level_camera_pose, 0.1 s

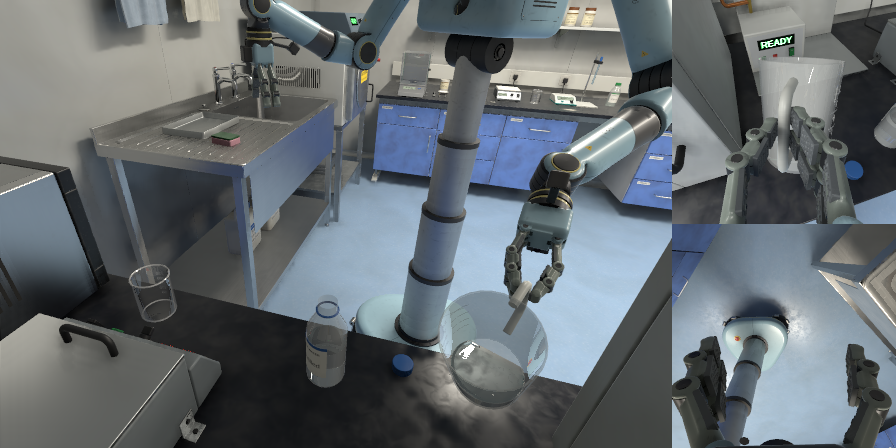R -190 216 1013, 0 100 0, -49 0 87, 104. L 274 323 383, -46 43 -78, -84 9 54, 11. Camera 557, 2 51 86, 100 -4 0
R453554503500600500451500587104 L568581346454543422416509554011

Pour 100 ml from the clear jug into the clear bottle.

L567580347456544422416510553000
